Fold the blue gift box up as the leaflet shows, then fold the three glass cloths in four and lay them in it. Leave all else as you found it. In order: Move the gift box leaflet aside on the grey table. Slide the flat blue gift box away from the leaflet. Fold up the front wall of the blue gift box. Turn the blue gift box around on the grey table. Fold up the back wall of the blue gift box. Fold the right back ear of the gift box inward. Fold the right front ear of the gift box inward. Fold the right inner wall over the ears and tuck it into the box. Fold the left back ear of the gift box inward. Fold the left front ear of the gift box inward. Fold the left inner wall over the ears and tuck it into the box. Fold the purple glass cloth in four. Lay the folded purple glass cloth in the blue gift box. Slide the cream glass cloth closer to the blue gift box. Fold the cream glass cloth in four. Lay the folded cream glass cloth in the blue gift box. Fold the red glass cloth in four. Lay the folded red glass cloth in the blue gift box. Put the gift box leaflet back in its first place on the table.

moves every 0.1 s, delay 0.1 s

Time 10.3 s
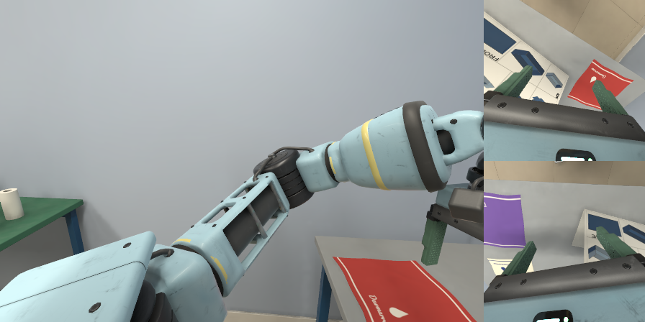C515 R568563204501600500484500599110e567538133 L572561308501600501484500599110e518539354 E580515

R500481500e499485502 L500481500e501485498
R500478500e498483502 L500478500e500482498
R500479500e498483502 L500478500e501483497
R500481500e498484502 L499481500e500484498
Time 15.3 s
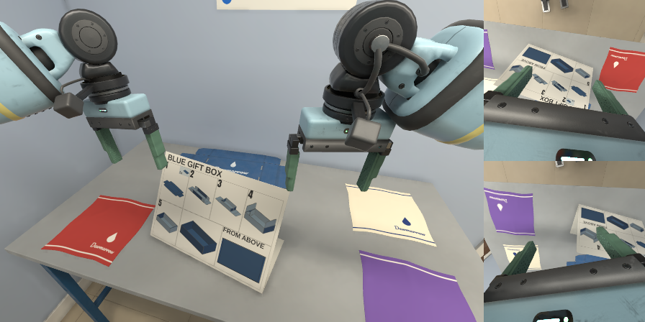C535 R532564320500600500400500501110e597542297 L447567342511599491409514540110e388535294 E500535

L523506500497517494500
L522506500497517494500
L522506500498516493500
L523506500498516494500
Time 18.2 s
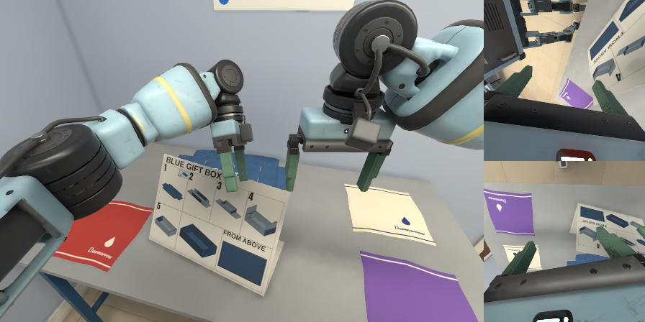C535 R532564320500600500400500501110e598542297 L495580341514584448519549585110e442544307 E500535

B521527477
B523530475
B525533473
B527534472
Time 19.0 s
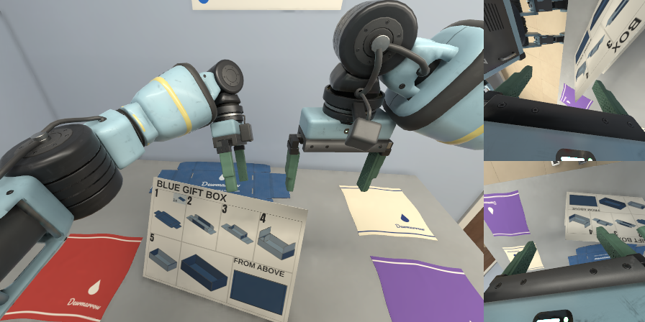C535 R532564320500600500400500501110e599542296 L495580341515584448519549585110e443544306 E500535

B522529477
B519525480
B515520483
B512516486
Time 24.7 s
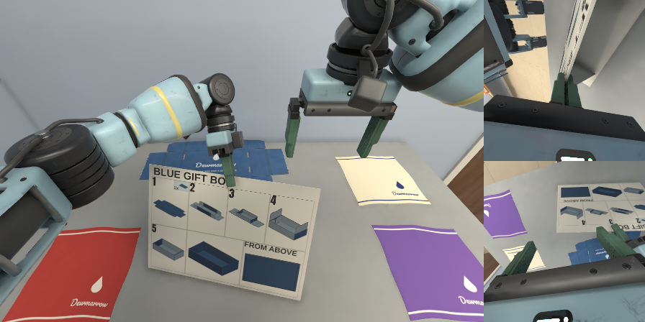C542 R532561321500600500400500501110e597539298 L491602341515584448518550585003e435555309 E500542

L500493500
L500492500
L500493499
L499493500
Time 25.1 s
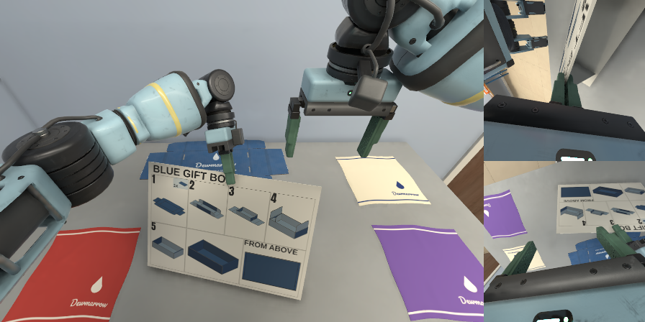C542 R532561321500600500400500501110e597539298 L491600341515584448518550585003e435554309 E500542

L499493500
L500493500
L500493500
L500493500
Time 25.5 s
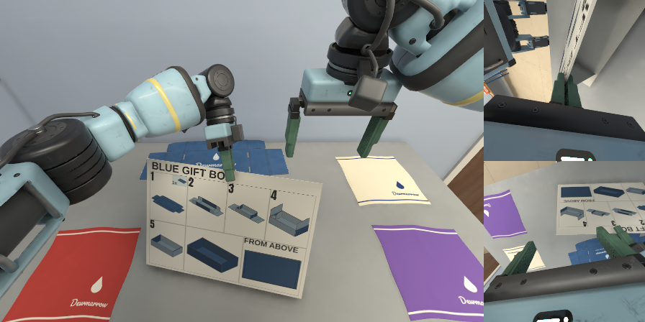C542 R532561321500600500400500501110e597539298 L491597341515584448518550585003e434553309 E500542

L500494500499499499500
L500495500
L499498500499500500500
L500499499
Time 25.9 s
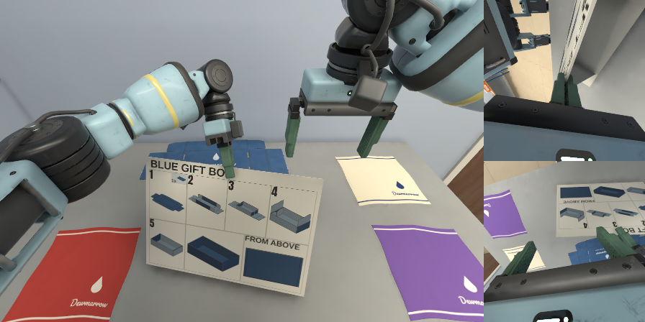C542 R532561321500600500400500501110e597539298 L491595341516583447518550585003e434552309 E500542

hold
hold
hold
R500500502501500500500 L495498501499496500500
R500500504502500500500e502494498 L491497502499492500500
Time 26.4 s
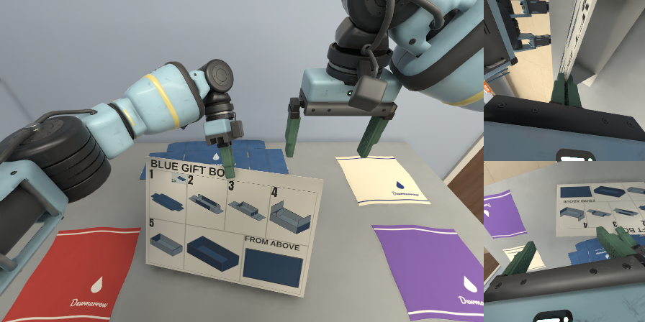C542 R532561321500600500400500501110e597539298 L491595341516583447518550585003e434552309 E500542

R499500505503500500500e504490496 L487495502500488501500
R499499506504500500500e504491496 L484494503500485501500
R500500507504500500500e503493497 L482494504499483500500
R500501508504499500500e504492497 L482495504499483500500
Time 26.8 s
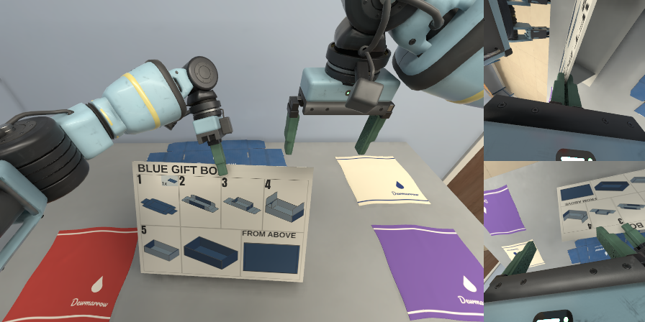C542 R532561323500600504400500501110e598537297 L486594342525584451502550587003e424552309 E500542

R499500508505499500500e503493498 L482495505499484501500
R499499508505500500500e502494498 L482495505499484501500
R498500509504499501500e501494498 L482495506499484500500
R496501510504499501500e500493498 L481496507500484500500
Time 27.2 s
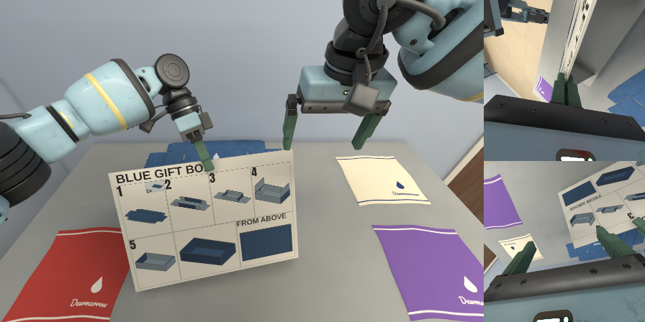C542 R531561326500599511400500500110e599533296 L478592344536584459479550584003e410553306 E500542

R495503510504499500500e498494500 L481498507499484500500
R494502510504498500500e497494500 L480498508499484500500
R494502510503498501500 L480499508499484500500
R493501510503498501497 L481497509500484500500
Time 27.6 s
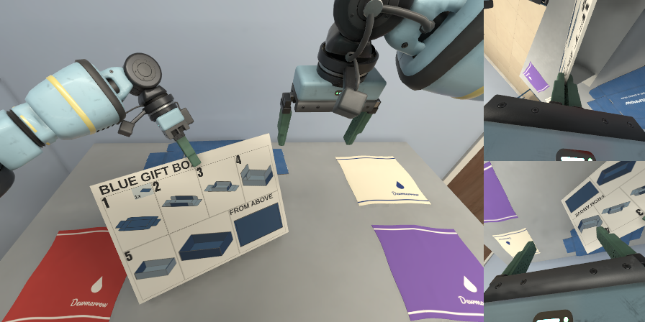C542 R530562331500599516400500498110e599531296 L469591348545584469459550576003e399553302 E500542

R494503510503498500500 L481499509499484500500
R494502510504498500500 L480499509499484500500
R494502510504498501500 L479499509499484500500e480497488
R494502510504498501500 L480498508499484499500e480496488
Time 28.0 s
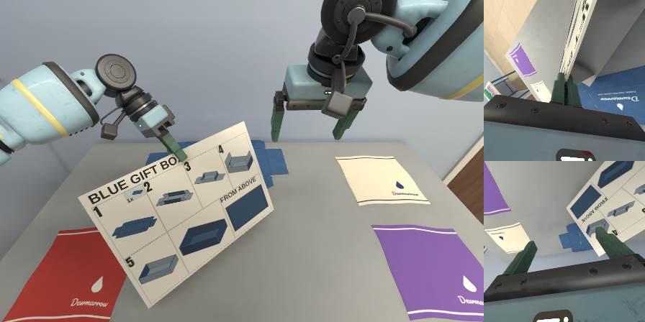C542 R527563336498598521400499495107e597531297 L461591352551584482441550564003e390553297 E500542

R494502510504498501500 L480498508499483499500
R494501510504498500497 L480497509500483500500
R494502509503498500500 L480498509500484500500
R493502509503498501500 L479499509499484500500
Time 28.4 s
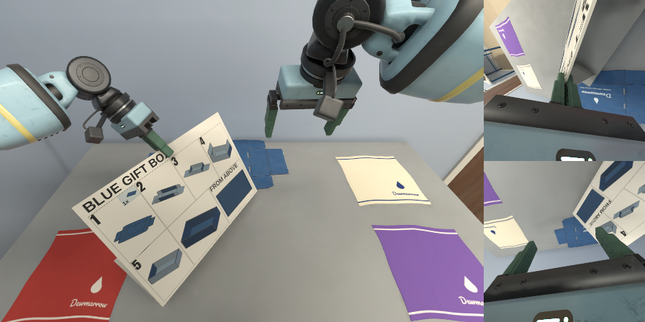C542 R524564340497596527400499491107e595532298 L452590356555584496427550546003e382552292 E500542

R493503510503498501500 L479499509499484499500
R493502510503498500500 L478498510500484499500
R493502509502498500500 L478499510500484500500
R493502509502498501500 L477499510499484500500
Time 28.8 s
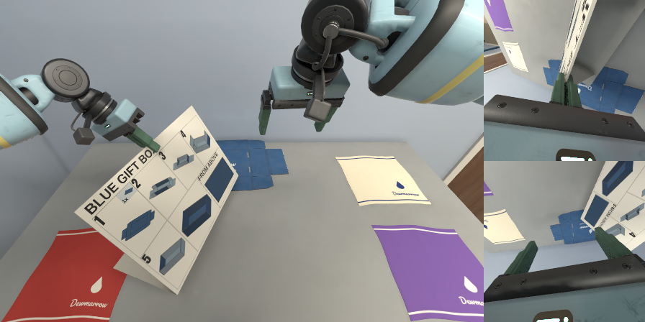C542 R521565344495595531401499488104e593532299 L443590360554583510418550527003e376552287 E500542

R494503509503498501497 L477498511499484499500
R494503508 L478499511500484499500e492495491
R496501505502499500500 L487499506500490499500
hold
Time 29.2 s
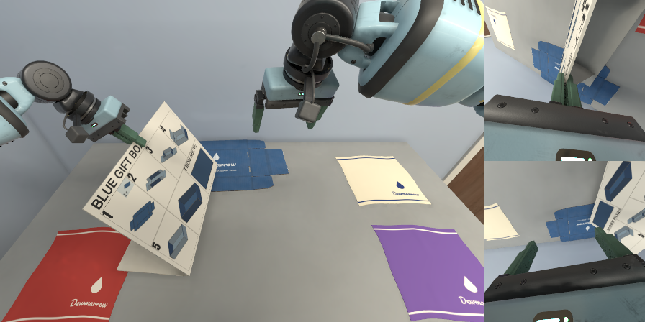C542 R518566348493594534401498486104e590533300 L433590365550584523414550505003e372551283 E500542

hold
L501499500
hold
hold
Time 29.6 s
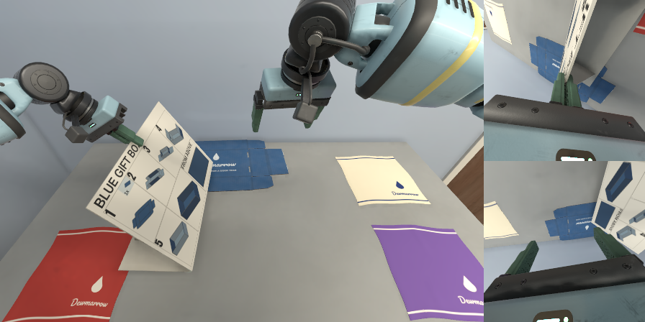C542 R518566349493594535401498485101e590533300 L432590366549584524414550503003e372550283 E500542

R497501504501499500500 L489499505500493500500
R494502508502498501500 L479499511500486500500
R492503509502498501500 L474499513500483499500
R493502509503498500497 L474499513500483499500
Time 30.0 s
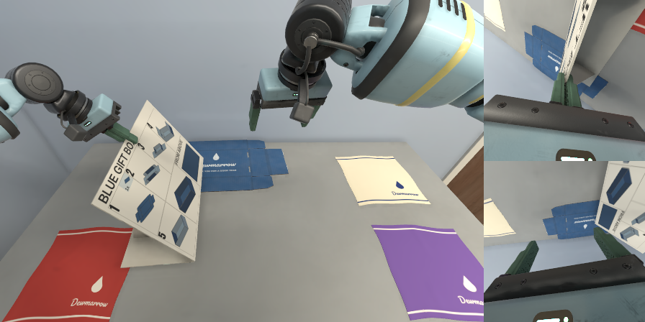C542 R516567351492593536401498483101e589534301 L426590369545584531414550491003e371550281 E500542

R493502509503498500500 L475499512500484499500
R493502509503498501500 L475499512500484499500
R493503509502498501500 L475499512500483500500
R493503509502498501500 L475499512500483500500
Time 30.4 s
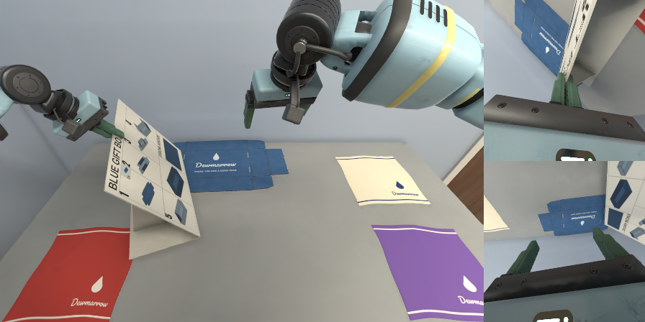C542 R513568355490591540402498480098e587535302 L414590375536584542419550469003e369550279 E500542

R493502509503498500500 L475499512500484499500
R493502509503498500497 L475499512500484499500e500495500
R493502509503498501500 L475499512500484499500
R494502509503498501500 L476499511500484499500
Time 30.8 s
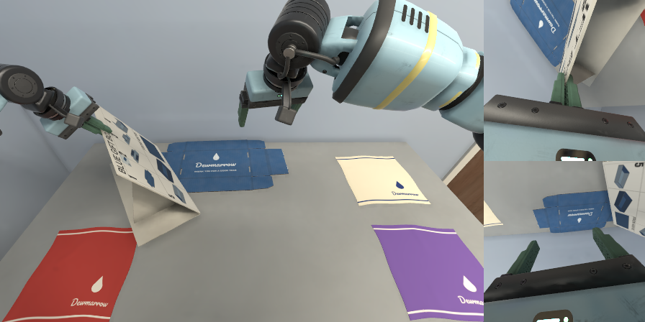C542 R510569360488590543403498477095e584536303 L403590380524584549430550449003e369549279 E500542

R493502509503498500500 L478500511500484499500
R493502509503498500500 L479499512500484500500
R493502509503498501500 L480499513500483500500
R494502509502498501500 L481499513500483499500
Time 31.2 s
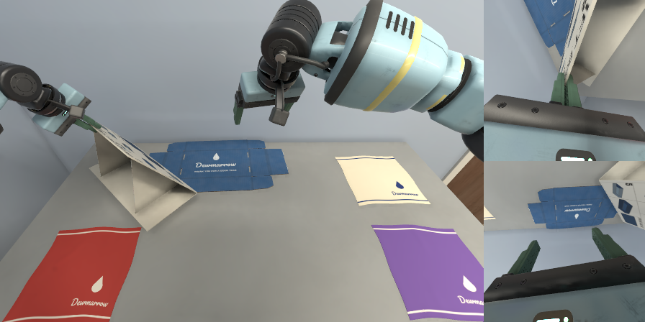C542 R507570364487588546403499474095e582537304 L393590386511584554445550433003e370548281 E500542

R494502509502498501497 L482499513500484499500
R493502509503498501500 L483500512500484499500
R492503509503498500500 L484500512500484499500
R493502509503498500500 L484499513501484500500
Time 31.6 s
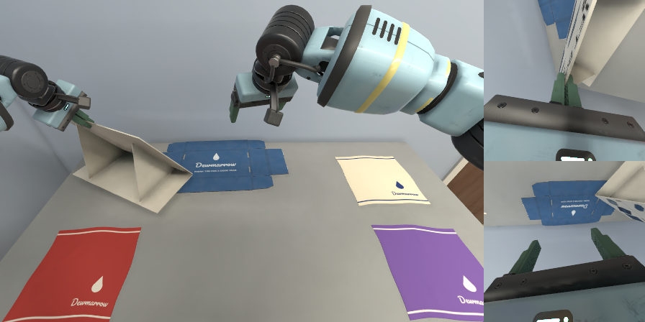C542 R504571368484586549404499471092e580538304 L385590392497584554464550421003e374547285 E500542

R493502509503498501500 L484499513501484500500
R493502509503498501500 L484500512500484500500
R493502509503498500500 L484500512500483499500
R494502508502498500500 L485500513500484499500
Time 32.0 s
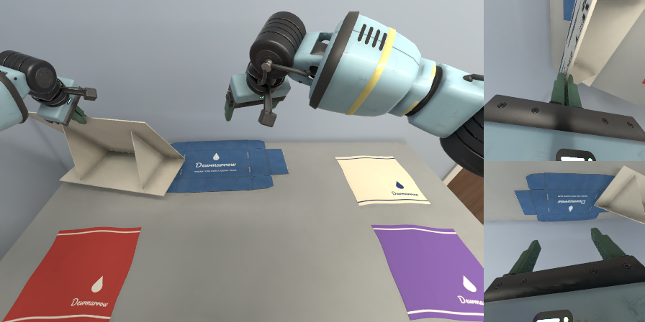C542 R501572372482583552405500468092e577539305 L378590397483584551485549414003e381547291 E500542

R495501507502498501500 L489500510500488500500
R497501505 L493499506501492500500
L496498503501496500500
R499500500
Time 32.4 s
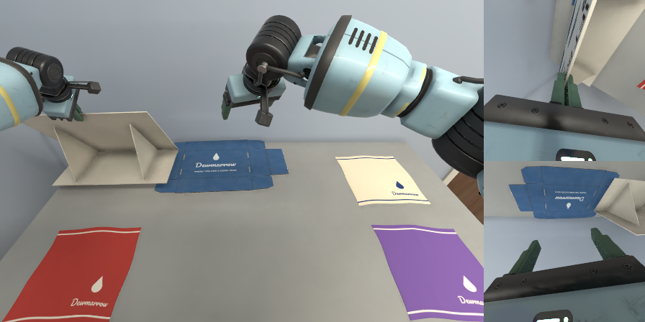C542 R499573375480582553406500466092e575540306 L373590401475584548500550413003e390546297 E500542

hold
L501500500501500500500
hold
hold
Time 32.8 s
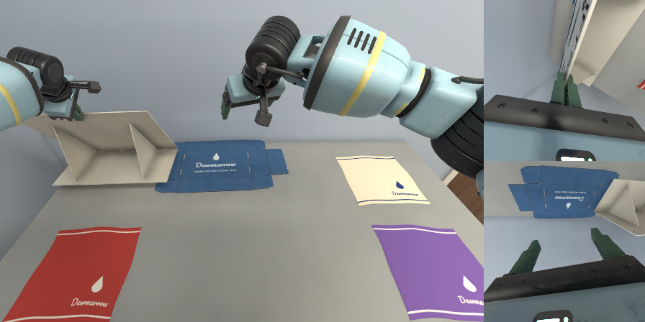C542 R499573375480582553406500466092e575540306 L373590401474584548500550413003e390546298 E500542

L499498500
R500501500 L500497500
R500504500e502502502 L501497500501500501500e494497499
R500507500e502505504 L500497500e491499499
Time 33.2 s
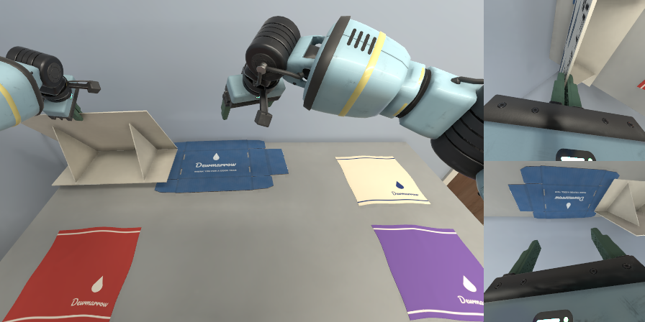C542 R499573375480582554406500466092e575540306 L373590401474584548500550413003e390546297 E500542

R501510500e503509505 L499499499501500500500e490503499
R500507500500500500500e503509505 Le490502498
R500510499e503511506 L500496500e490504500
R500513499e503515508 Le490507500
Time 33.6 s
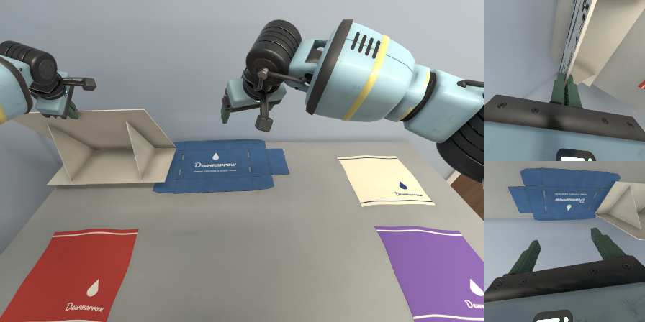C542 R499574371480582553406499466092e576539304 L373586397474584549500550414003e387543293 E500542

R500513500e503516508 Le490509501
R500513500e503517508 Le491509500
R500515500e503519508 Le492511501
R500515500500500500500e503520507 L500496500e493512502
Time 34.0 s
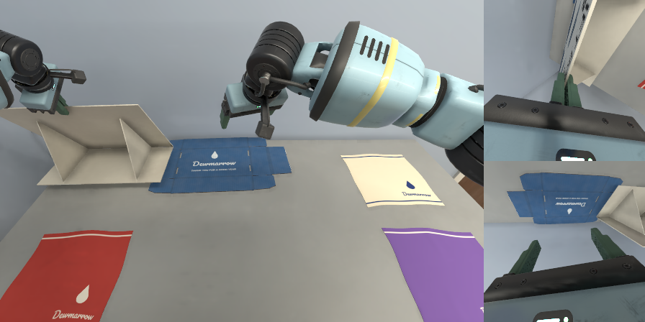C542 R499573365480583553406500466092e577539301 L373579391474584548500550413003e383539288 E500542

R501517500e503520507 Le494512501
R500518500e503521506 Le495511502
R500519499e502522506 Le497513502
R500518499e502521505 Le498513502
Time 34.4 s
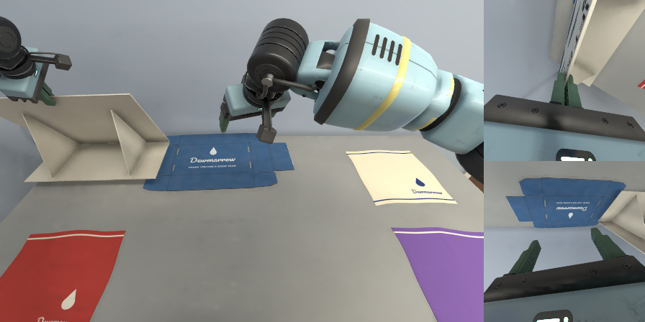C542 R499572360480583553406499466092e578538298 L373568386474584548500550413003e380535283 E500542

R500519500e502520504 Le499512502
R500517500e501518504 Le499511503
R500517500e501519504 Le500511503
R500520499e502522504 L500500500e501512503
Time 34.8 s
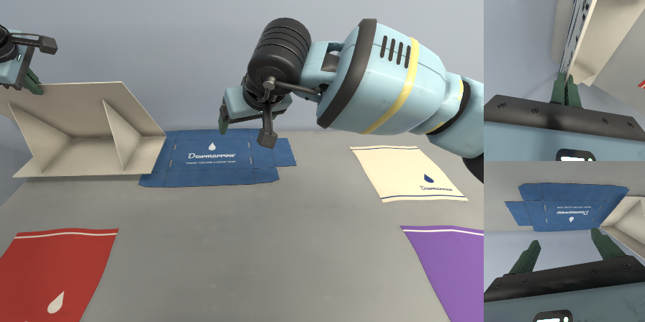C542 R498570356480582553406499466092e579538297 L373559382474584548500550413003e380531280 E500542

R500520500e502523504 Le502512503
R500520500e501523503 Le502513503
R500521500e501522503 L501499500e503512503
R500520500e502522503 Le503512503
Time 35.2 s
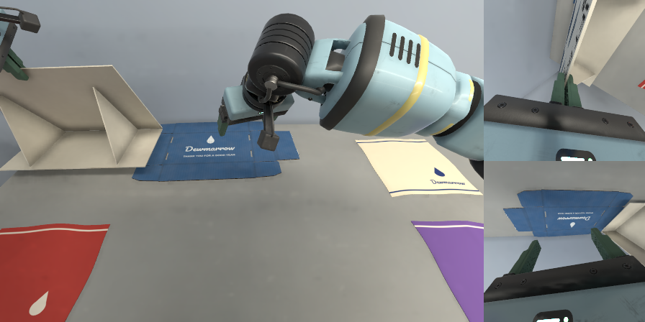C542 R498569352480583553406499466092e579538295 L373549379474584548500550413003e381526279 E500542

R501521500e502523503 Le504512504
R501520500e502522503 L500499500e505511504
R500519500501500500500e501521503 Le505511504
R500517499e501520503 Le505511504
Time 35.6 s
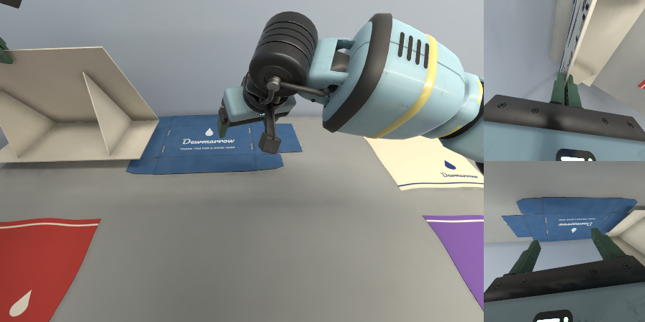C542 R499568350480582553406499466092e580537294 L373539376474584548500550413003e383521278 E500542

R500517499e501519503 Le505510504
R500515500e500517503 L501499500e504508504
R500514500e500516502 Le504507503
R500513500e501514502 L500500500
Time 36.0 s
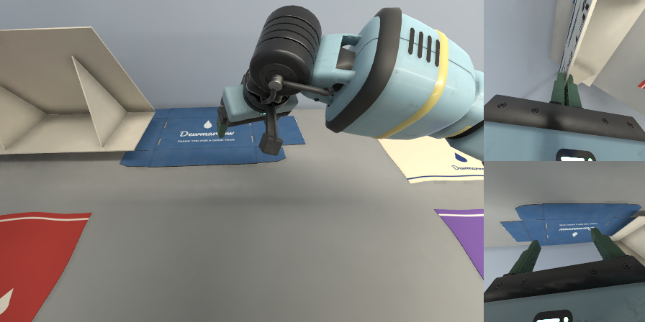C542 R498566347480582554406500466092e580537293 L373530374474584548501550413003e385517277 E500542

R500512500e500511502
R500510500e499510502
R500509499
R500506499e500506501 L500500501e503503503
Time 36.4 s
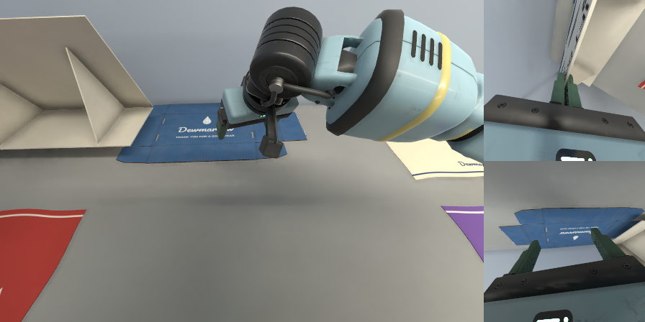C542 R498567346480582554406500466092e580538292 L373526372474583548500550414003e387514277 E500542

R500505500 Le502506503
R500504500
hold
hold
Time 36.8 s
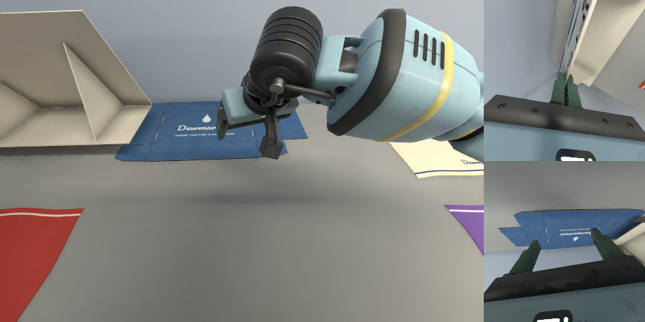C542 R498567346480582554406500466092e581538292 L373524372474583549501550414003e388514277 E500542

hold
R497504508501500500495
R494508517502500500489
R491512525502500501500
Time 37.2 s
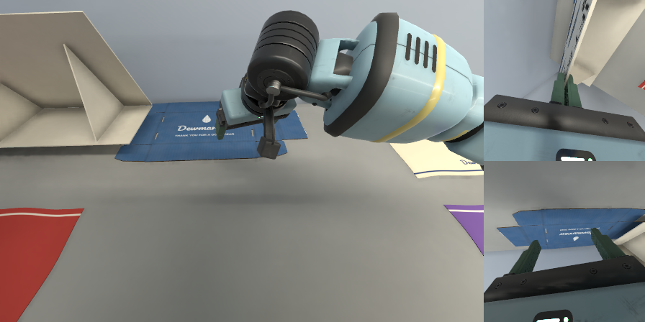C542 R497568348480582554406500466084e580538292 L373524372474583549501550414003e387514277 E500542

R489515531503500501494
R488517533503500501500
R487516534503500501494
R487515534504500501500
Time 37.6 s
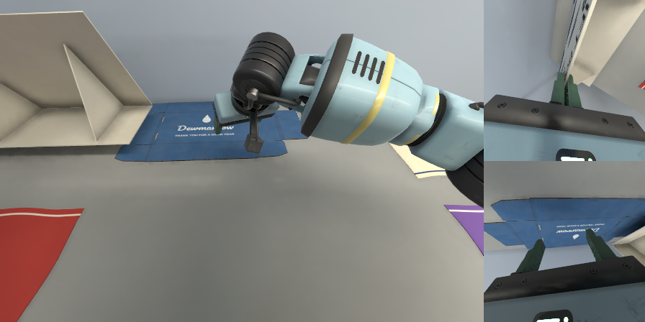C542 R493574361479579557406500466069e573542294 L373524372474583548501550414003e387514277 E500542

R488516534504500501494
R488516533504500502500
R488516533504500502497
R488518532
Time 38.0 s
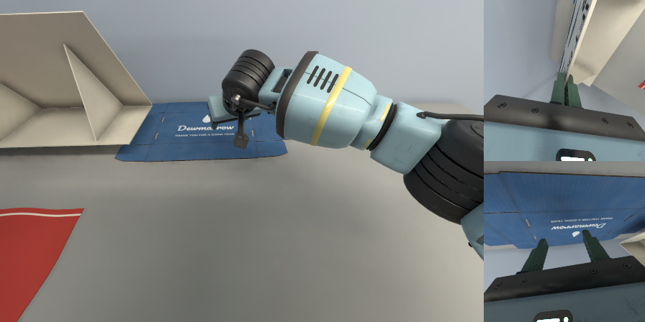C542 R487581376478576561406500466060e562546295 L373524372474583549501550414003e387514277 E500542

R489520530
R492518522502500500500
R495513514
R498506507
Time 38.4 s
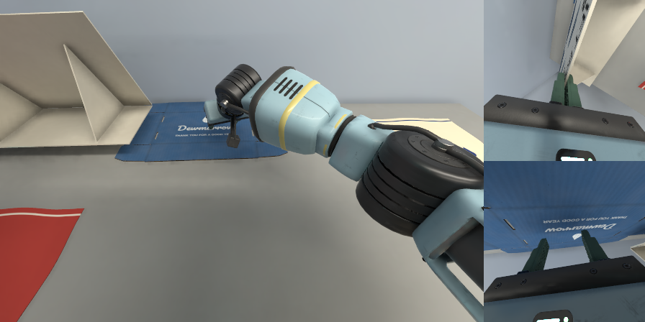C542 R483589388478575563406501466060e547549294 L373524372474583548501550414003e388514277 E500542

hold
hold
hold
R501501500
R500503500
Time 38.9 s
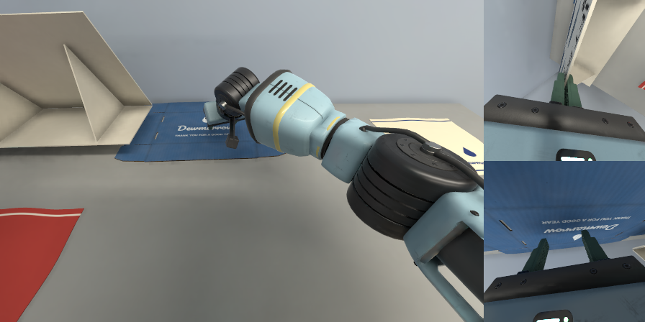C542 R483590389478574563406501466060e543549294 L373524372474583549501550414003e387514277 E500542

R500504500
R500504500
R500504500
R500504500
